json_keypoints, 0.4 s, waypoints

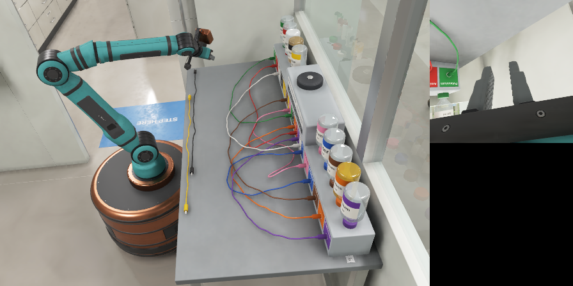R 419 273 142, 33 65 -68, -90 44 -1, 22. Camera 733 -1285 1031, -16 72 -68, 99 12 -11
{"arm": {"points": [379.4, 194.2, 224.0, 437.9, 263.3, 142.5, 400.1, 281.9, 142.0]}}

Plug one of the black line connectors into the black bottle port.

{"arm": {"points": [330.5, 215.4, 176.8, 351.1, 303.6, 95.2, 308.9, 303.3, 95.2]}}
